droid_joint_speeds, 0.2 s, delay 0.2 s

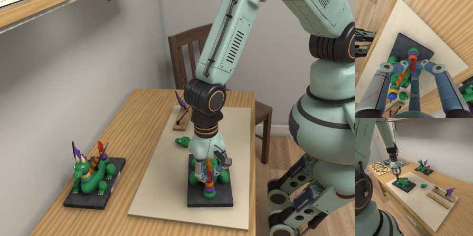R joints -44 35 106 -10 34 44, 328 342 107, 0 -1 -100, 99 14 -1, 2, tips 0 -12 146, 6 6 144, -4 6 144. Torso joints 281. Base. Camera 243 934 684, 22 -81 -54, -98 -20 -8

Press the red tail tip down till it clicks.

[0.00, 0.00, 0.00, 0.00, 0.00, 0.00, 0.97, 0.000, -0.082, 0.036, 0.076, 0.050, 0.046, -0.081, 0.055, 0.051, 0.000, 0.000, 0.000, 0.00]
